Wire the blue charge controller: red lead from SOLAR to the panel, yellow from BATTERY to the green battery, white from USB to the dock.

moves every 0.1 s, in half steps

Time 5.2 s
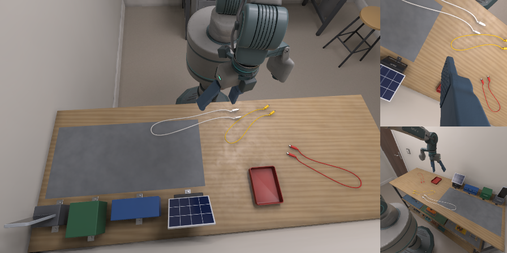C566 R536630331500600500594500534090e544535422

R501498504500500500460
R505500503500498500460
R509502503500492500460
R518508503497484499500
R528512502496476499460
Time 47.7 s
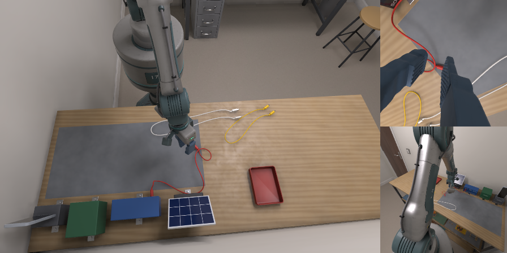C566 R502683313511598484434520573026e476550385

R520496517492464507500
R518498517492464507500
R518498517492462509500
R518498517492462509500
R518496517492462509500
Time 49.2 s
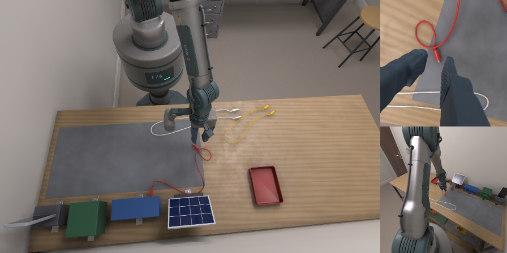C566 R513691320496597477402492482026e488552387

R502528499501470523500
R502528499503470522500
R504528499503468524500
R502528499505468523500
R504528499505470523500
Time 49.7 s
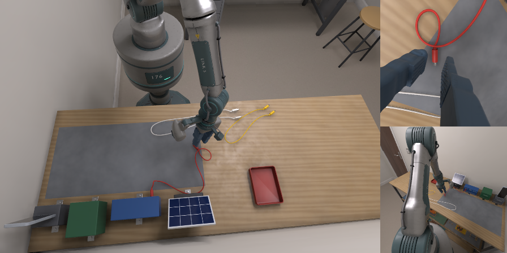C566 R514699320482596478415473454026e496559383

R502526499507472521500
R502522499505476517500
R500514500504482511500
R498508501502490508500
hold
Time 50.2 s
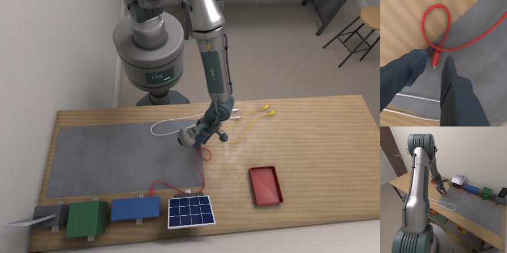C566 R515704319474594478428466440026e501565380

hold
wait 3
R498498501500498500500
R496498501
R496498501500500500500
hold
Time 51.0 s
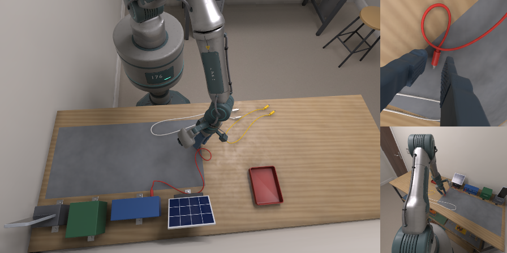C566 R515704319474594478428466440026e501566380

hold
R498500501498500501488
R494506502497498503500
R490516503494496506500
R490524503492496509500
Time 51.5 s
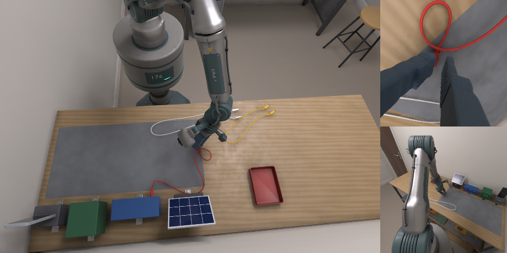C566 R514707319471592475430462440014e502567379

R492526502492496509500
R496522501494498506500
R499516498495500504500
R503510495
R505506494
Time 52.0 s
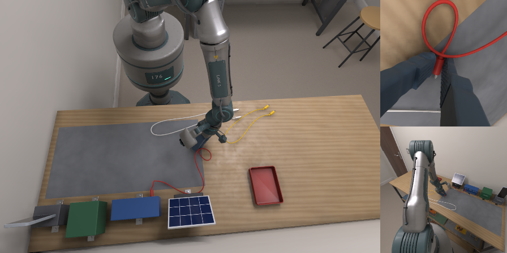C566 R514712318467590471432456441014e506572377

R503506497
R500510500
R499512498
R499514498
hold
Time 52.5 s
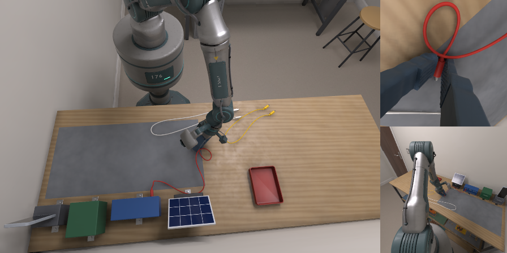C566 R514713319468590471432457440011e507573377

R497512497
R497512497499500503500
hold
hold
hold
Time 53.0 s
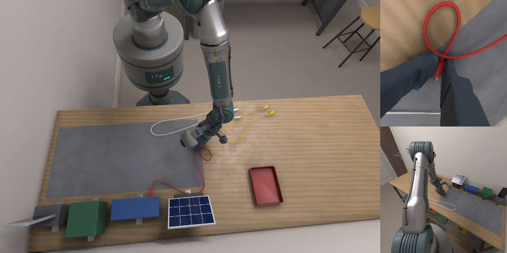C566 R514713319468590472432457440011e507573376

R497512497498500501503
R497512497498500501503
R497512497497500503503
R497512497497500503503
R497512497497500503503
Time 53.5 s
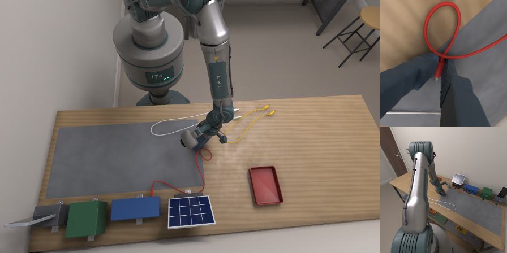C566 R514713319468590471432457440011e507573376

R497512497498500501503
R497512497498500501503
R497512497499500503503
R497512497497500503503
R497512497496500501503
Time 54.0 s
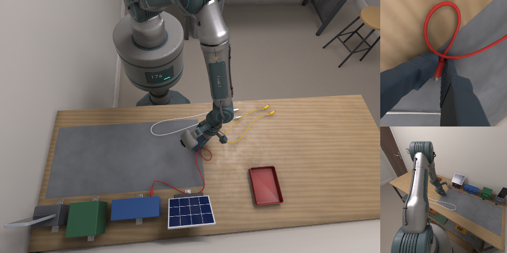C566 R515713319468590471432457440010e507573376

R497512497498500501503
R497512497499500503503
R497512497497500503503
R497512497497500503503
R497512497498502501503
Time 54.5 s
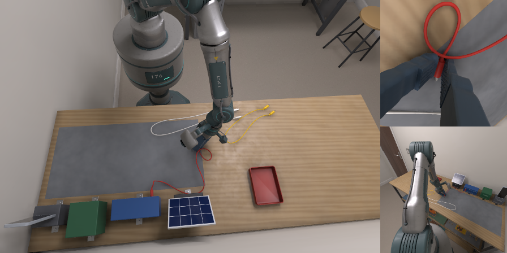C566 R515713319468590471433457440010e507573376

R495512497498502501503
R495512497497500503503
R497512497497500503503
R497512497499500503503
R495512497498502501503
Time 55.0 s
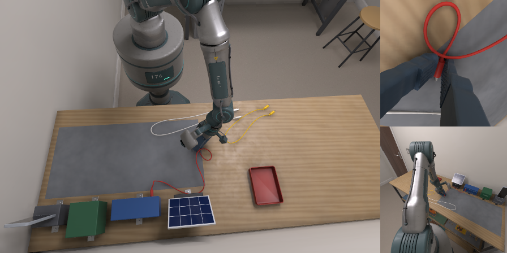C566 R515713319468590472433457440010e507573376

R495512497496502501503
R495512497497500503503
R497512497499500503503
R497512497499500503503
R495512497496502501503
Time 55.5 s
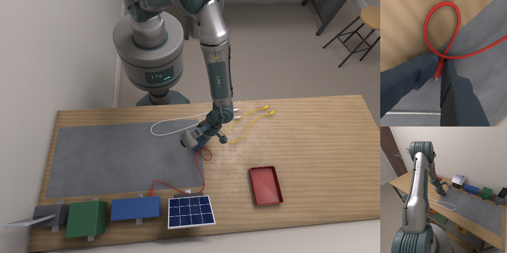C566 R515713319468590472433457440011e507573376

R497512497496502501503
R495512497499502503503
R495512497499500503503
R497512497499500503503
R495512497496502501503
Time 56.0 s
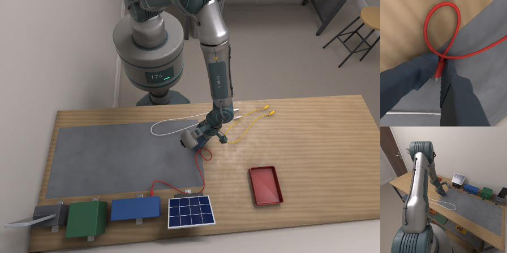C566 R515713319468590472433457440011e507573376

R495512497496502501503
R497512497499502503503
R497512497499502503503
R495512497496500501503
R495512497496500501503
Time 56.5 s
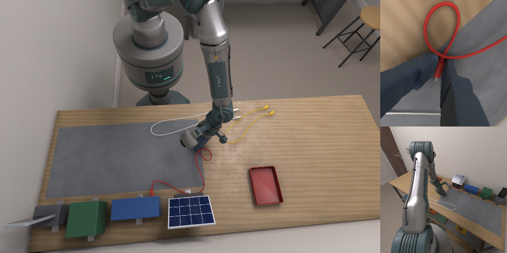C566 R515713319468590471433457440011e507573376

R495512497499502503503
R495512497499502503503
R495512497499502503503
R497512497497502503503
R497512497496500501503
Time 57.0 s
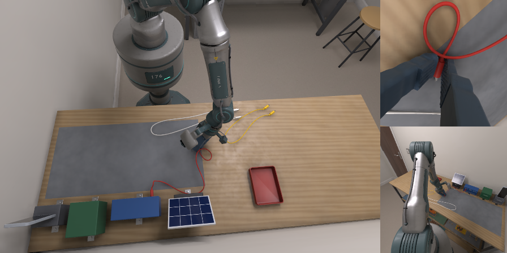C566 R514713319468590471433457440011e507573376

R497514497498500501503
R495512497499502503503
R495512497499502503503
R496512499497502503497
hold
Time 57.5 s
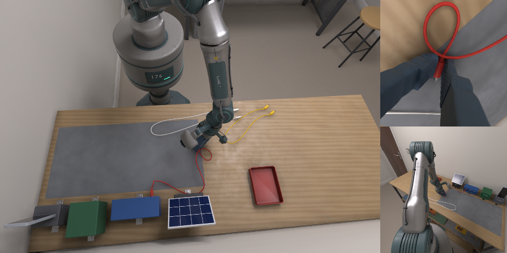C566 R515713319468590471433457440011e507573376

hold
R495512497
hold
hold
R495510497500500500500
hold
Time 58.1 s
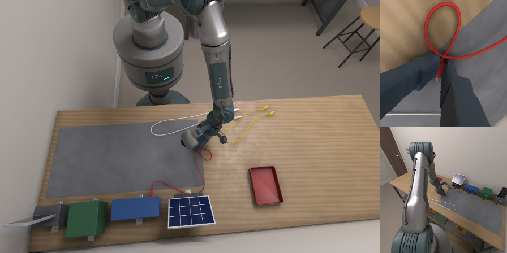C566 R515713319467590471433456440008e507574376

hold
R495508497
R492504496
R492496494
R489486493
R488472495497502499500
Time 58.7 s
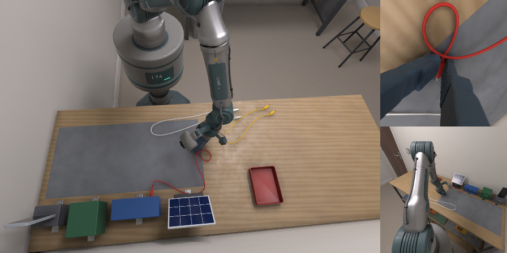C566 R513712317467590471433456440007e506573376

R487460498497504499500
R486458496496510495500
R484466495494518494500
R479476492491526490500
R476484491488530487500
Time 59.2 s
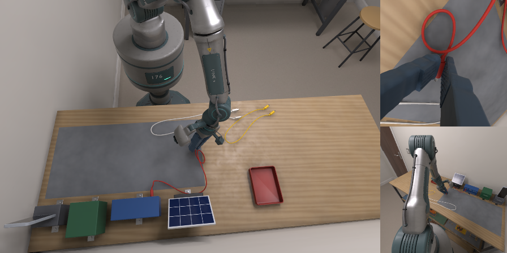C566 R510704315468590471422458454007e501567379

R475488489487534485500
R474488489487534485500
R474490489487534485500
R474490491487534485500
R476490491489534485500
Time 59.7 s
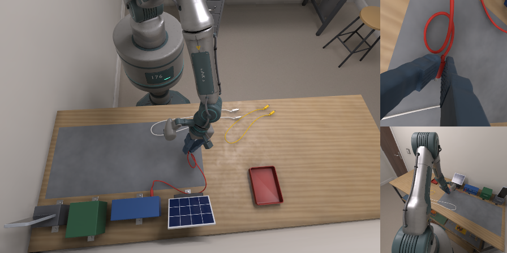C566 R503702312472591470407466486007e496564378

R475488489489534485500
R474488489489536487500
R474488489488536487500
R475490489487534485500
R476490491489534485500
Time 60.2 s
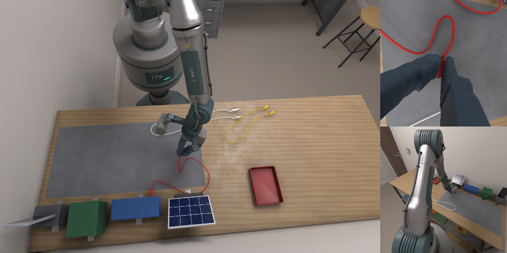C566 R497699309474591469404479519007e491562378

R474488491489534485500
R474488489489534485500
R476490491491534484500
R476490491491536484500
R476490491489536485500
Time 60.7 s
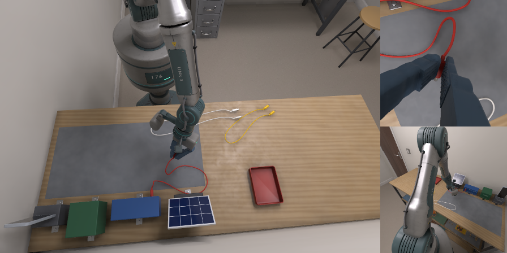C566 R491697306477592469414496550007e485560377

R474488489489534487500
R474488489491534486500
R475488489491536484500
R476490491491536484500
R476490491491534484500
